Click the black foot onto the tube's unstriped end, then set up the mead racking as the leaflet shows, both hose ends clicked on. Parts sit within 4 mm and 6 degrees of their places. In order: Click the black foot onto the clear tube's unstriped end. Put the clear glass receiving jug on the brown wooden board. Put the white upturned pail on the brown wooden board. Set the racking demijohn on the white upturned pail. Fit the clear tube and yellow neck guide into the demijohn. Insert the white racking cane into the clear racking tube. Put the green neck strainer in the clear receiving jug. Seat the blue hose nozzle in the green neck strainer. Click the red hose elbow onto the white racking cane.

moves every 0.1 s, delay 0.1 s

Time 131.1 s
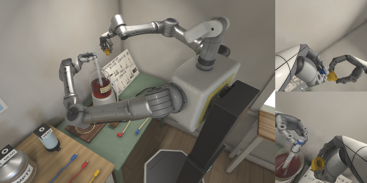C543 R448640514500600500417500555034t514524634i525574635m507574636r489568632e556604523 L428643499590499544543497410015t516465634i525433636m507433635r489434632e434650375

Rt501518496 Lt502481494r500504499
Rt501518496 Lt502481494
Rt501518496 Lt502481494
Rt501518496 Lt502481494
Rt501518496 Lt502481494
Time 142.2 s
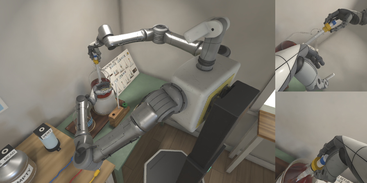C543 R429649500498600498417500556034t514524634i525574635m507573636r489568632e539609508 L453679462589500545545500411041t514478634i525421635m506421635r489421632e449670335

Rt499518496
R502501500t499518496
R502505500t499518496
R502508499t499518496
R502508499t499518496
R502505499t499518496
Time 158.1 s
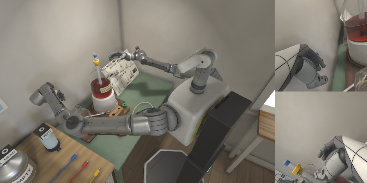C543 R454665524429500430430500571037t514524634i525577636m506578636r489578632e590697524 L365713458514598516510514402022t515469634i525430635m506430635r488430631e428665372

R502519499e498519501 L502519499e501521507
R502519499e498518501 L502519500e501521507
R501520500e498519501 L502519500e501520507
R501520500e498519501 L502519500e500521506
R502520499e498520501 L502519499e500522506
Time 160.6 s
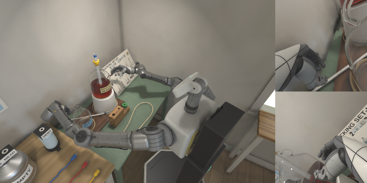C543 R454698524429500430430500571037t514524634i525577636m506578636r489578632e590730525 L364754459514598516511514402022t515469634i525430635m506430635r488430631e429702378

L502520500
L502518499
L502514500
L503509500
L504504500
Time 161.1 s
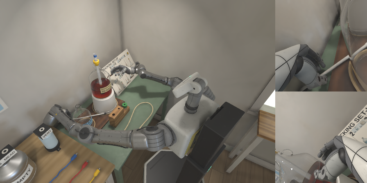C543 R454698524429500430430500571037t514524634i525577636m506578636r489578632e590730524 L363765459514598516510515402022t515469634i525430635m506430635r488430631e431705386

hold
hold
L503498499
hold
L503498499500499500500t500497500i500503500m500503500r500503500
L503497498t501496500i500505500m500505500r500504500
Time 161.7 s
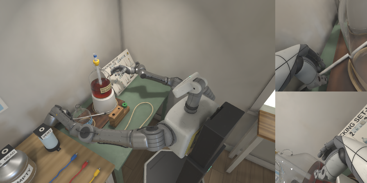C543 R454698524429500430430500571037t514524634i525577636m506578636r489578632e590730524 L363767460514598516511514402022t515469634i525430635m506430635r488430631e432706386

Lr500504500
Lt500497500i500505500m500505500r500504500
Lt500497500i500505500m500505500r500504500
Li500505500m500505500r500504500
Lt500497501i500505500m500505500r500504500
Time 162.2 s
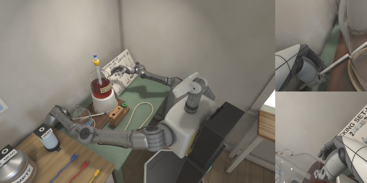C543 R454698524429500430430500571037t514524634i525577636m506578636r489578632e590730524 L363767459514598516511514402009t516463634i525438636m506438635r488437631e431706385

Lt500497500i500502500m500505500r500504500
Lt500501500i499500500m500505500r500504500
Lt501493497i499505498m500501499r500506500
Lt501485495i498509497m500502498
Lt502480493i498511496m500503497
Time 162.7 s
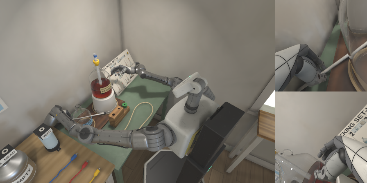C543 R454698524429500430430500571037t514524634i525577636m506578636r489578632e590730524 L363767459514598516511514402005t516463634i525440636m506442636r488443631e431706385

Lt502481494r500503499
Lm500504498r501496500
Lt503483494i499508497
Lr501496500
Lr500500499
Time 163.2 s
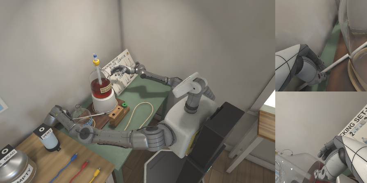C543 R454698524429500430430500571037t514524634i525577636m506578636r489578632e590730524 L363767459514598516511514402003t517461634i525440636m507441635r489440632e431706385

Li498510496m499505497r500503498
Lr499504498
hold
hold
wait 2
L504493499
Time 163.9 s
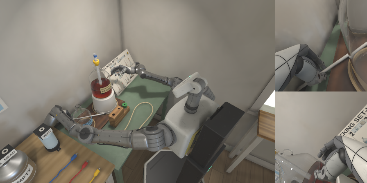C543 R454698524429500430430500571037t514524634i525577636m506578636r489578632e590730524 L363767459514598516511514402003t517460634i525440636m506441635r488442630e431706385

L505488499
L506482499r501502499
L506478499i499507497r501504498
L505474500r501505498
L505472500r500506498e495487495
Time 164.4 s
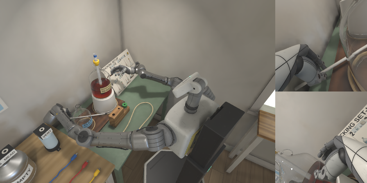C543 R454698524429500430430500571037t514524634i525577636m506578636r489578632e590730525 L364760459514598516511514402003t517460634i525440636m506442635r489442630e430705378

L505473501r500506498
L504476500r499506497
L503485500
hold
hold
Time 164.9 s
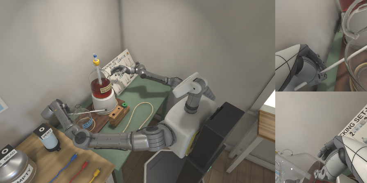C543 R454698524429500430430500571037t514524634i525577636m506578636r489578632e590730525 L366749460514598516511514402003t517461634i526440635m506442634r488444629e428700374

hold
L504486500
L506473500
L507462500
L508457501
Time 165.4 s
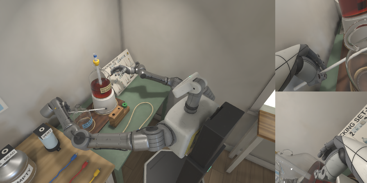C543 R454698524429500430430500571037t514524634i525577636m506578636r489578632e590731525 L367742460514598516511514402003t517461634i526440635m506442634r488444629e428698372

L509453502
L511452502
L512449502e498476499
L515448502e498475500
L518446502500501501500e499478499
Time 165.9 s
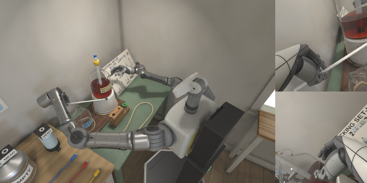C543 R454698524429500430430500571037t514524634i525577636m506578636r489578632e590731525 L371717461513598516511514402003t517461634i526439636m506442634r488445629e427688368

L521448503501502504500e500479495
L525451503503505508500
L528455503505507512500
R502499499 L529461502505508514500
L528468502505509515500
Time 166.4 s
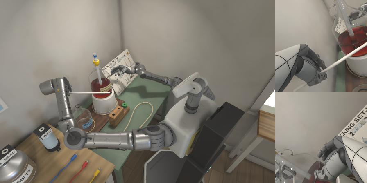C543 R454698524429500430430500571037t514524634i525577636m506578636r489578632e590730525 L383692463501598520501520402003t517461634i526439636m506442634r488445629e427678361

L527471502506509516500
L527472502506509516500
L527472501505509515500
L527472502505509515500
L527473502505509515500
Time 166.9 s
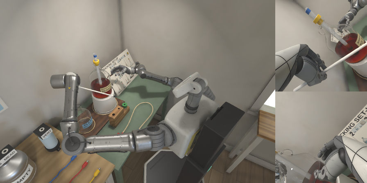C543 R454698524429500430430500571037t514524634i525577636m506578636r489578632e590730525 L395677464476592530479526406003t517461634i526439636m506442634r488445629e428674352

L527473502506509515500
L526473501506510515500
L526473501505509515500e502493495
L527473502505509516500
L527473502505509516500
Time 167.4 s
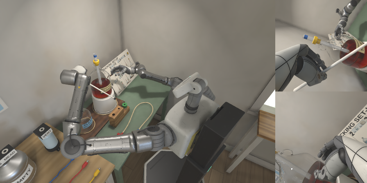C543 R454698524429500430430500571037t514524634i525577636m506578636r489578632e590731525 L408662466457579544456525414003t517461634i526439636m506442634r488445629e429671348

L526473501505509515500
L525474501505509515500
L526473502506509516500
L526473502506509516500
L525474501505509515500
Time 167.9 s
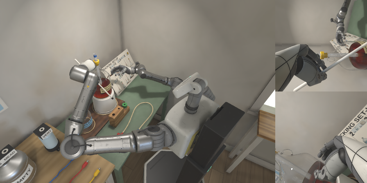C543 R454698524429500430430500571037t514524634i525577636m506578636r489578632e590731525 L421647467445559559437517424003t517461634i526439636m506442634r488445629e430668346

L525474501505509515500
L525474502505509516500
L525474502505509516500
L525474502506509516500
L524474501506509515500
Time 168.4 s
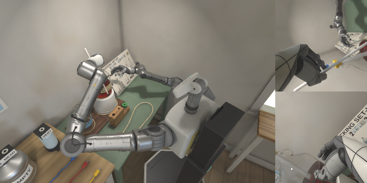C543 R454698524429500430430500571037t514524634i525577636m506578636r489578632e590731525 L433633469442536573422503437003t517461634i526439636m506442634r488445629e430665348

L519479501504507512500
L514484501503505509500
L509491501502503505500
hold
hold
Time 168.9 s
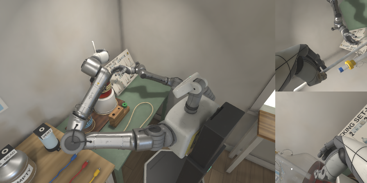C543 R454698524429500430430500571037t514524634i525577636m506578636r489578632e589731525 L440625470444522580417493444003t517461634i526439636m506442634r488445629e430663351

L501499499
hold
R501496499e499495501 L502497499e500496500
R501492500e499491501 L502493500e500492500
R502488500e499487500 L502488499e500489502
R502485499e499484500 L501484499e499486502
R501480499e499480500 L502480500e499482502
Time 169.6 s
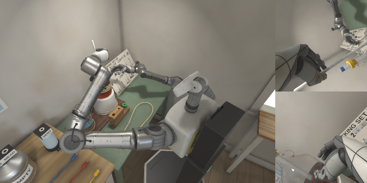C543 R454695525429500430430500571037t514524634i525577636m506578636r489578632e590728525 L440622470444522580417493444003t517461634i526439636m506442634r488445629e430660350

R501476499e498477501 L502476500e499479504
R502472499e498475501 L502473500e500477505
R502472499e498475501 L502472499e500477505
R501475500e498476501 L502475499e499478503
R501478500e499477501 L501479500e499480502
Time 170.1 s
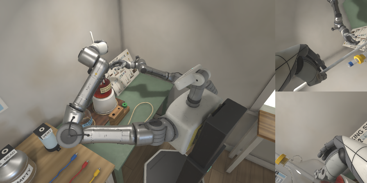C543 R454683524429500430430500571037t514524634i525577636m506578636r489578632e589716525 L440609470444522580417493445003t517461634i526439636m506442634r488445629e430648351

R501479499e499478500 L501479500e499480502
R502478499e499477500 L502478500e499479503
R502475499e499476501 L502475499e499478503
R502476499e499477501 L502476499e500479503
R501479499e498478500 L502479499e499481503
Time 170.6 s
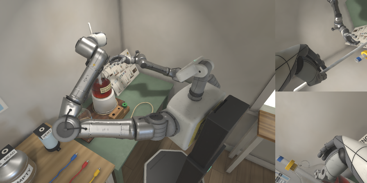C543 R454671524429500430430500571037t514524634i525577636m506578636r489578632e589705525 L440598470444522580417493445003t517461634i526439636m506442634r488445629e430636351

R501479500e499477500 L501479500e499480503
R501476500e499476501 L501477500e499478503
R502477499e499477501 L502477499e500479502
R502479499e499479500 L503479499e499480502
R502479499e499478500 L502478500e499480503
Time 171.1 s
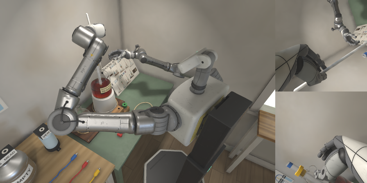C543 R454659524429500430430500571037t514524634i525577636m506578636r489578632e589693525 L440586470444522580417493445003t517461634i526439636m506442634r488445629e430625351

R501477499e498477501 L502477500e499479503
R501478500e498478501 L502478500e499480503
R502479500e499478501 L502479499e499481503
R502479499e499478500 L502479499e499481503
R502477499e499477500 L502478499e499479503
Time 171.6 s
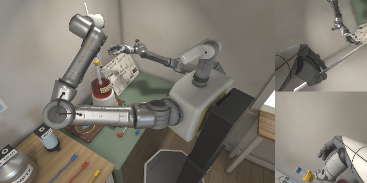C543 R454649525429500430430500571037t514524634i525577636m506578636r489578632e589682525 L440575470444522580417493445003t517461634i526439636m506442634r488445629e430614351

R502476499e498476501 L502476500e499478503
R502477499e498476501 L502477500e499479503
R501477499e498476501 L502477499e499479503
R501478499e498477500 L502478499e499480503
R502479499e499478500 L502479499e499480502
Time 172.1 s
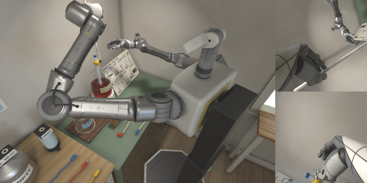C543 R454637524429500430430500571037t514524634i525577636m506578636r489578632e589671525 L440564470444522580417493445003t517461634i526439636m506442634r488445629e430602351

R502483499e500478500 L502483500e499481501
R502486500e500482500 L502487500e499486501
R502491500e499489500 L502491499e500493502
Le500497502
hold
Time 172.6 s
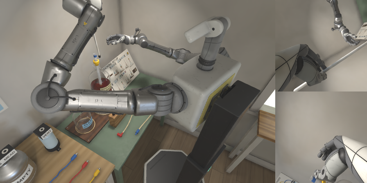C543 R454629524429500430430500571037t514524634i525577636m506578636r489578632e590662524 L440556470444522580417493445003t517461634i526439636m506442634r488445629e430594350

hold
L502498500
hold
L502498501
L499499510499500501500
L495499521498500502500
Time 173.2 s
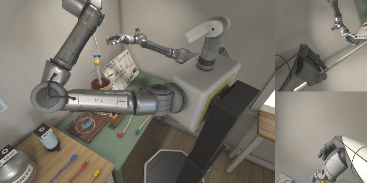C543 R454629524429500430430500571037t514524634i525577636m506578636r489578632e590662525 L440556470444522580417493445003t517461634i526439636m506442634r488445629e430593350

L491499531498500502500
L490499536498500502500
L490499538498500502500
L490499537498500502500
R502498498 L490502534
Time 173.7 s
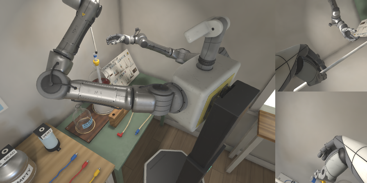C543 R454629525429500430430500571037t514524634i525577636m506578636r489578632e590662525 L434556486444523579417488445003t517461634i526439636m506442634r488445629e429593367

L492507529499500502500
L495512518
L499515507
L501509500
L501502498
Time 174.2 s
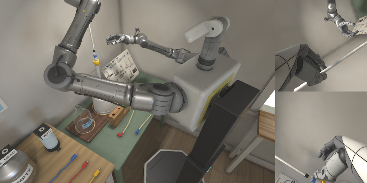C543 R454629525429500430430500571037t514524634i525577636m506578636r489578632e590662524 L430561499444524579417485446003t517461634i526439636m506442634r488445629e429595378

hold
hold
hold
hold
hold
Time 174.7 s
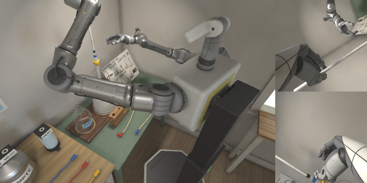C543 R454629525429500430430500571037t514524634i525577636m506578636r489578632e590662524 L430562499444524579417485446003t517461634i526439636m506442634r488445629e429596378

L501499498
hold
hold
hold
L502502500
L503505500
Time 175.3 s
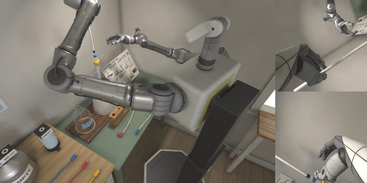C543 R454629525429500430430500571037t514524634i525577636m506578636r489578632e590662524 L430562499444524579417485446003t517461634i526439636m506442634r488445629e429596377

L503506499
L502505499
L502505499
L502505499
L501503499
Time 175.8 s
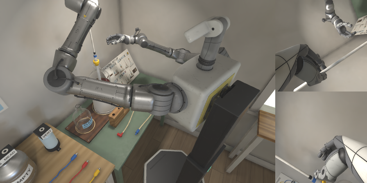C543 R454629525429500430430500571037t514524634i525577636m506578636r489578632e590662525 L430565499444524579417485446003t517461634i526439636m506442634r488445629e428598376

hold
hold
hold
L502509500
L502520500
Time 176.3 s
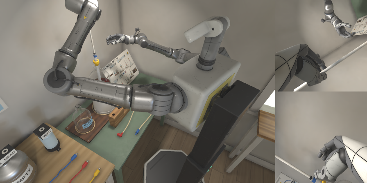C543 R454629525429500430430500571037t514524634i525577636m506578636r489578632e590662524 L430567499444524579417485446003t517461634i526439636m506442634r488445629e428598376

L501531499
L501539499
L500543499
L501543499
L501543499
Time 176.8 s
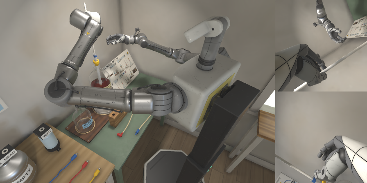C543 R454629525429500430430500571037t514524634i525577636m506578636r489578632e590662525 L430586499444524579417485445003t517461634i526439636m506442634r488445629e427609372

L502544500
L502543500
R501498498 L501543500
R496493494 L501543499
R491488488 L501543499
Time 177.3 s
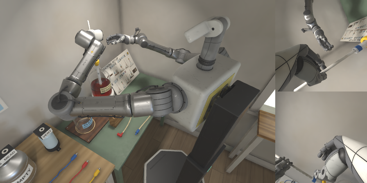C543 R454629524429500430430500571037t514524634i525577636m506578636r489578632e590662524 L430610499444524579417485446003t517461634i526439636m506442634r488445629e427623367

R487484484 L501542499
R486483483 L501539499
R485482484 L501530499
R486482484 L502520499
R487482484 L503510500
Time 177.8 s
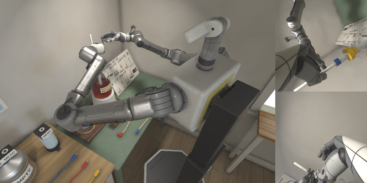C543 R446620517429500429429500571037t514524634i525577636m506578636r489578632e580662521 L429629499444524579417485446003t517461634i526439636m506442634r488445629e429637364

R487483484
R487483485
R489486487
R494490491
hold
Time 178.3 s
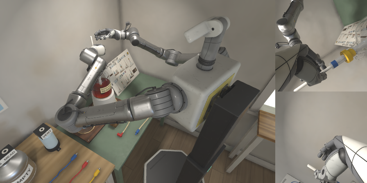C543 R439613509429500429429500571037t514524634i525577636m506578636r489578632e569660518 L430631499444524579417485446003t517461634i526439636m506442634r488445629e430639364

hold
hold
hold
R496499495t500501500i500498500m500498500r500497500 L501499499
R491499490t501505500i500494500m500494500r500494500
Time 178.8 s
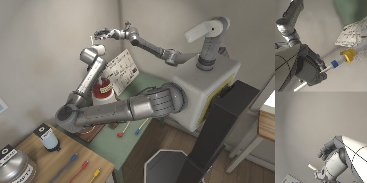C543 R438612509429500430430500571037t514524634i525577636m506578636r489578632e568660517 L430631499444524579417485446003t517461634i526439636m506442634r488445629e430639364

R487499486r500494500
R487499485t501504500i500494500m500494500r500494500
R487500486500501500500t501504500i500494500m500494500r500494500
R490500488i500494500m500494500r500494500
R495499493t501504500i500494499m500494499r500494499
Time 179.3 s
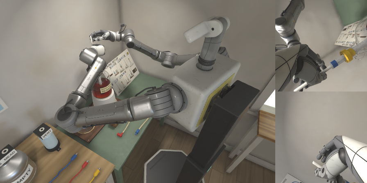C543 R431613502429500430430500571022t515530634i525568636m506568636r489569632e561660512 L429631499444524579417485446003t517461634i526439636m506442634r488445629e430639363

Rt501504500i500494499m500494499r500494499
R502499500500500500500t501504500i500495500m500495500r500494500
Rt501504500m500496500
Rt501504500i500496500m500495500r500495500
Rt501504500i500494500m500495500r500495500
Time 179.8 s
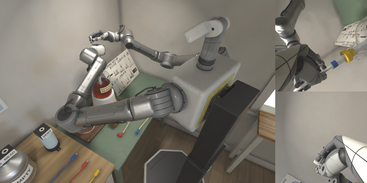C543 R430613501429500430430500571008t516536634i525561636m506561635r489560632e559660510 L430631499444524579417485446003t517461634i526439636m506442634r488445629e430639363

Rt500502500i500499500m501500500
Rt501507498i499497499m500499499r500498499
Rt501515495i498494497m500497498r500497499
Rt502519493i498491496m499495497r500496498
Rt502518494
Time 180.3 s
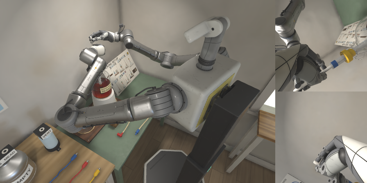C543 R430613501429500430430500571004t517538634i525558636m507559635r489558632e559660510 L430631499444524579417485446003t517461634i526439636m506442634r488445629e430639363

Rt502518494i498490496m500494497
Rr500504500
hold
Rr501504500
Rr501504500
